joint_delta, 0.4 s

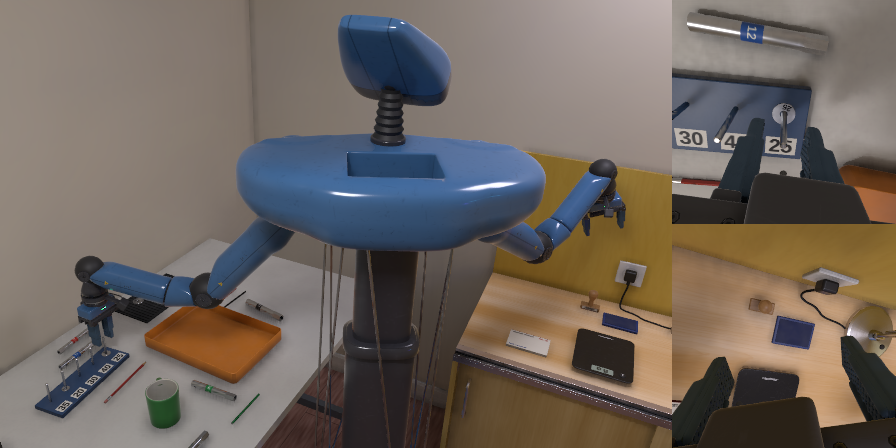R joints 56 50 82 0 -110 -56, 442 -751 300, 21 -31 -93, -3 -95 31, 94. L joints 87 34 71 0 -105 -22, 111 767 72, 0 0 -100, 91 -42 0, 34. Torso joints 665. Base. Camera -1201 121 1101, 90 -1 -44, 0 -100 3

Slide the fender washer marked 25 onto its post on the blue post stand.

R500500501500499500500 L502543553503433500524 B500500500
